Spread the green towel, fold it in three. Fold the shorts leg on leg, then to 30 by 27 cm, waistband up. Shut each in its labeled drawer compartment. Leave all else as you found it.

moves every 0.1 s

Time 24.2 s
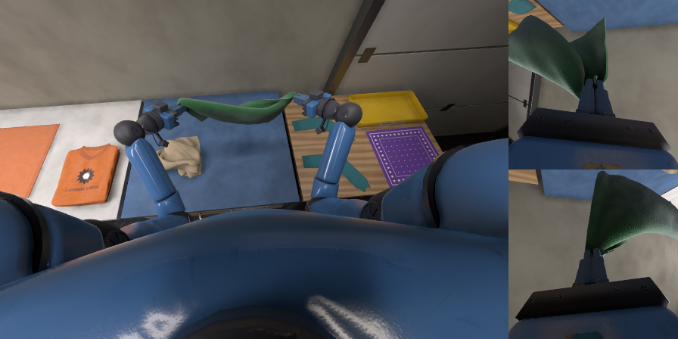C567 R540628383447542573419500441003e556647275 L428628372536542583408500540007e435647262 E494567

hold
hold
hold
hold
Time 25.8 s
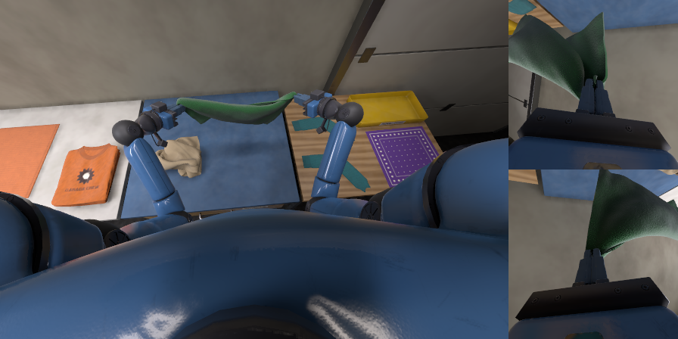C567 R540628384446542573419500441003e556647275 L428628371536542583408500540007e435647262 E494567

hold
hold
hold
hold
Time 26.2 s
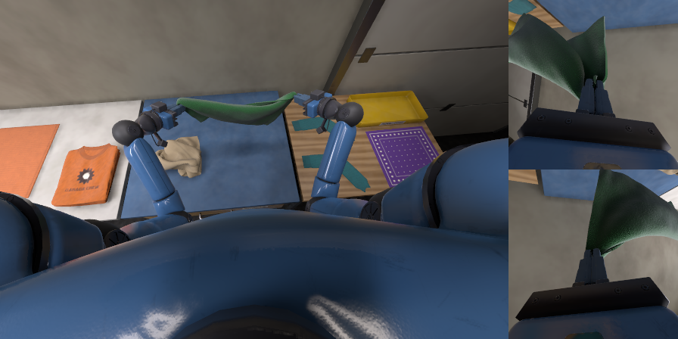C567 R540628384446542573419500441003e556647275 L428628371536542583408500540007e435647262 E494567

hold
hold
hold
hold
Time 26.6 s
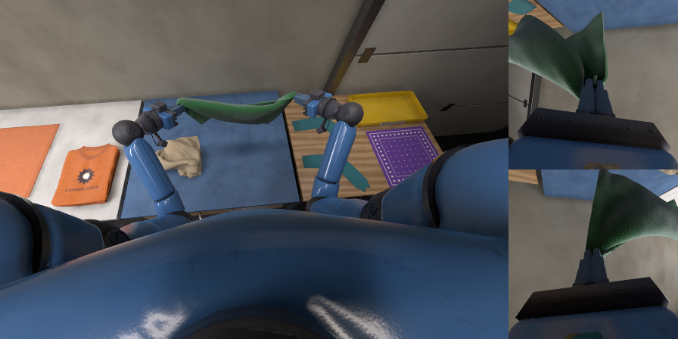C567 R540628384446542573419500441003e556647275 L428628371536542583408500540007e435647262 E494567

hold
hold
hold
hold
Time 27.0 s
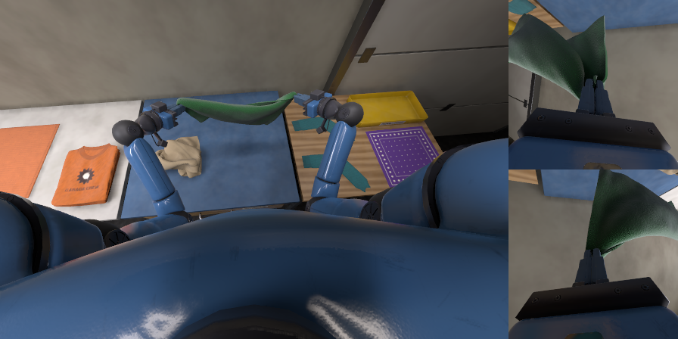C567 R540628384446542573419500441003e556647275 L428628371536542583408500540007e435647262 E494567

hold
hold
hold
hold
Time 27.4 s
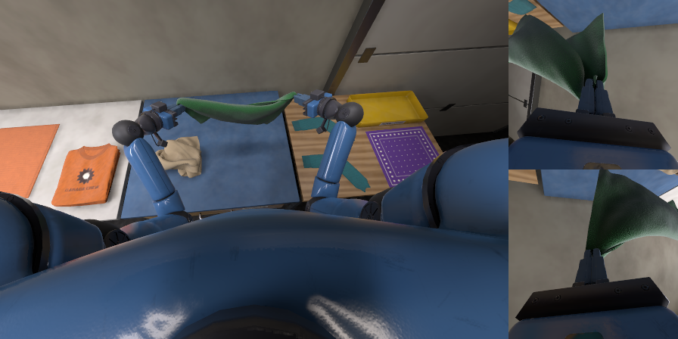C567 R540628384446542573419500441003e556647275 L428628371536542583408500540007e435647262 E494567

hold
hold
hold
hold
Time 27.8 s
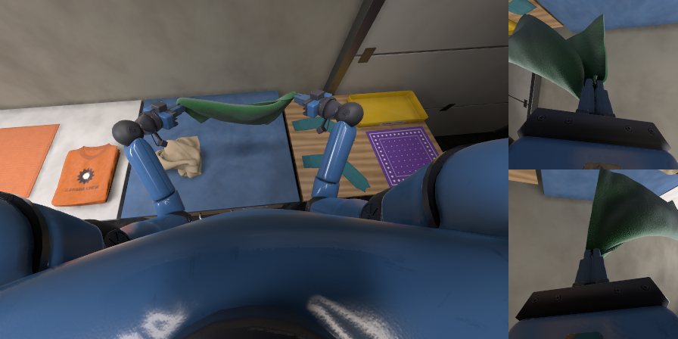C567 R540628384446542573419500441003e556647275 L428628371536542583408500540007e435647262 E494567

hold
hold
R500507502 L500508502499501500500
R500516504499500499500 L500516504498501501500
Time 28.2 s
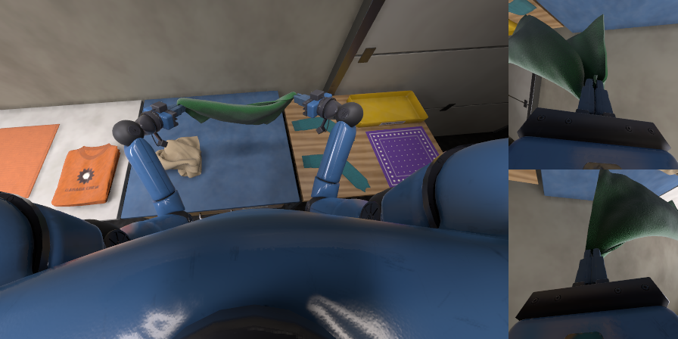C567 R540628384446542573419500441003e556647275 L428628372536542583408500540007e435647262 E494567

R500524506498500498500 L499524506497500501500
R500530507497500498500 L498531507497500501500
R500533506497500498500 L499533506497500502500
R500532505497500498500 L499532504496500502500
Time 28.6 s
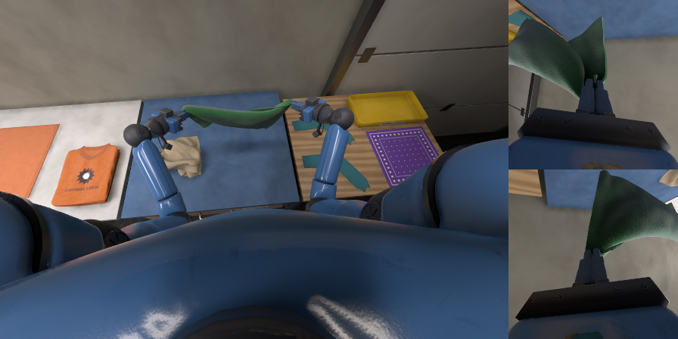C567 R540642387448547571419500441003e555647274 L427642375536547580409500541007e436647261 E494567

R500530503497500497500 L498530502496500502500
R500529502497500497500 L498529501497500502500
R500529501497500498500 L498529501497500501500
R500528500497500498500 L498529500496500501500
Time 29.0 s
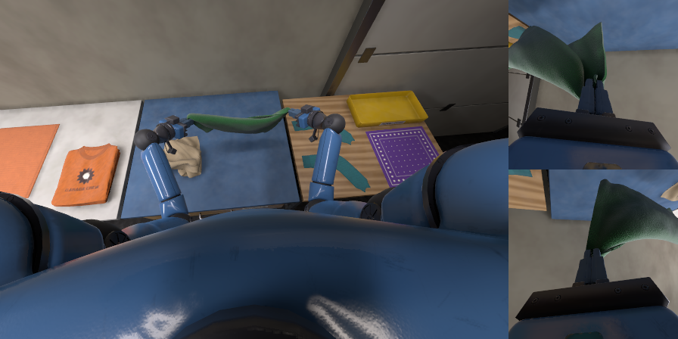C567 R540656388449552569419500441003e555648272 L427656376535552578409500541007e437648260 E494567

R500527500497500498500 L498527499496500502500
R501526499497500497500 L498526499496500502500
R501525497496500497500 L498526497496500502500
R501524494496500498500 L499525494496500502500
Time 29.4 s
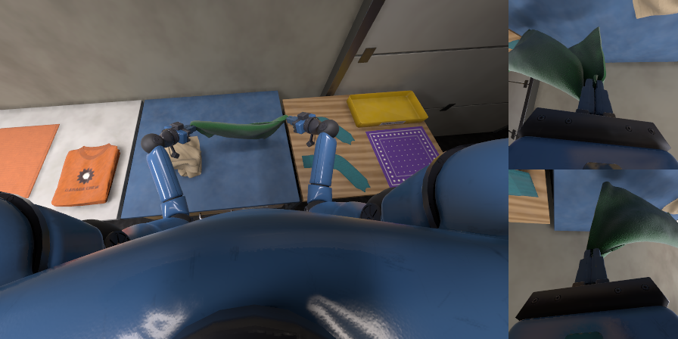C567 R540668388452557566419500441003e554648271 L426668375533558574409500541007e437648259 E494567

R501524489497500498500 L499523488496500502500
R501523484497500497500 L498522483496500502500
R501522479496500497500 L498521479497500502500
R502521476496500497500 L498522475496500501500
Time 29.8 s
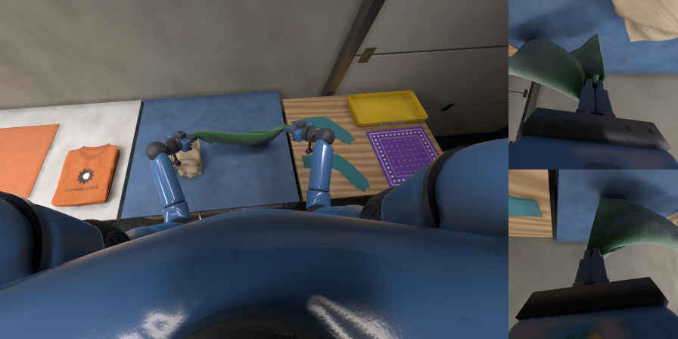C567 R540679381454563563419500441003e553649266 L425679368532563571409500541007e439649254 E494567

R502521474497500498500 L498521473496500501500
R502520472497500498500 L499520472496500502500
R502520472497500497500 L499520472496500502500
R502520472496500497500 L499519472496500502500
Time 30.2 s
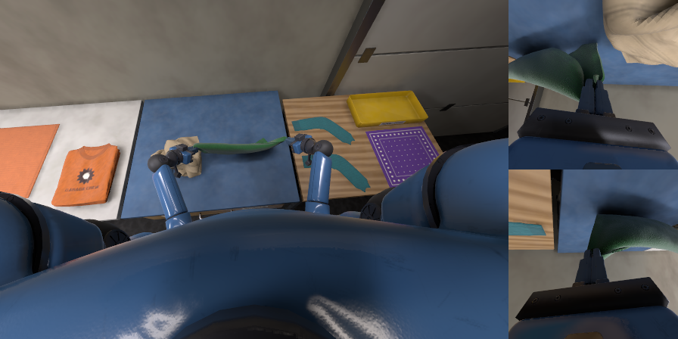C567 R541687371456567560419500441003e551649256 L425687358530568567409500541007e443649245 E494567

R501519474496500498500 L499519473496500502500
R501519476496500498500 L499519475496500502500
R501519476496500497500 L498519476496500502500
R501518475496500497500 L499518476496500502500
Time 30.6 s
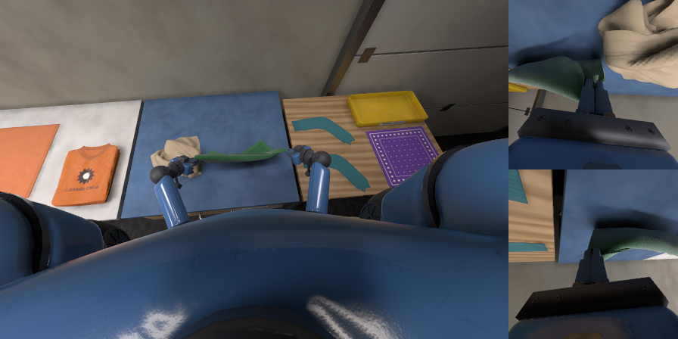C567 R542697358459573555419500441003e550649247 L424697345528573562409500541007e447649238 E494567

R501518475496500497500 L499517475495500502500
R501518475496500497500 L499517474495500502500
R501517475496500497500 L499517474496500502500
R501516474496500497500 L499517474496500502500
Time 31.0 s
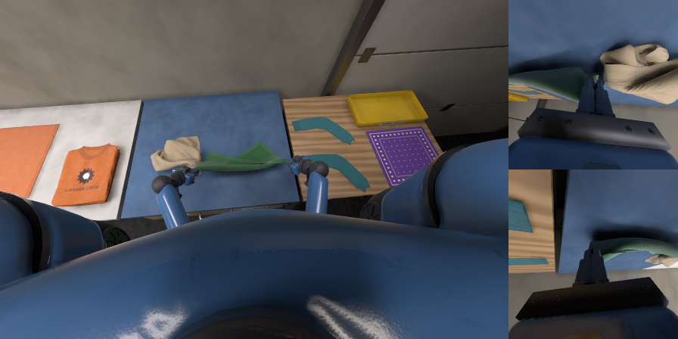C567 R543705347463578551419500441003e548648239 L424705333525578557409500541007e451649232 E494567

R501516474496499497500 L499516474495500502500
R500516474496500497500 L499516473495500502500
R500516473496500497500 L499515475496500502500
R501515475497500497500 L499509484497500501500
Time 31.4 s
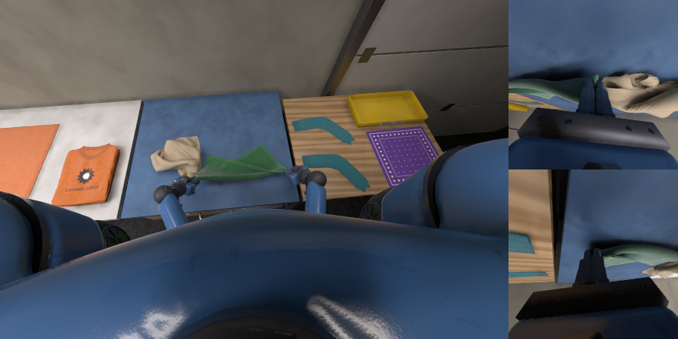C567 R543712335466582546419500441003e546646231 L423712322523582552409500541007e455647227 E494567

R500509485 L499503494
R500503495
hold
hold
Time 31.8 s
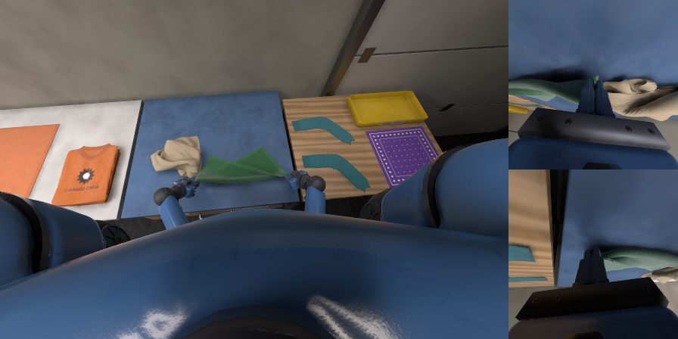C567 R543715331468583545419500441003e546645229 L423713320523583551409500541007e456647227 E494567

hold
R500499500
L500499500500500500534
hold
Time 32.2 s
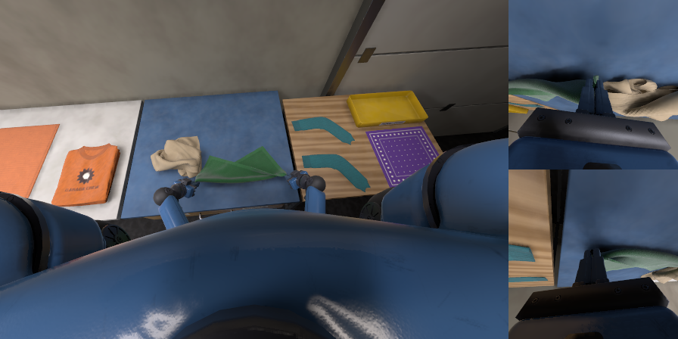C567 R543714331468583545419500441003e546645229 L423713320523583551409500541007e456647227 E494567

L500500500
hold
hold
hold
